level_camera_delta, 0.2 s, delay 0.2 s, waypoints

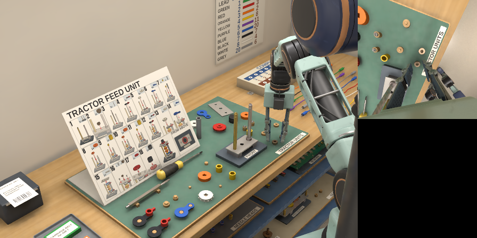R 300 896 1358, -1 100 -1, 98 0 -19, 34. Base. Camera 1748, -2 52 86, 100 4 0

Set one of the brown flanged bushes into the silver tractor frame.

R500512500500500500500
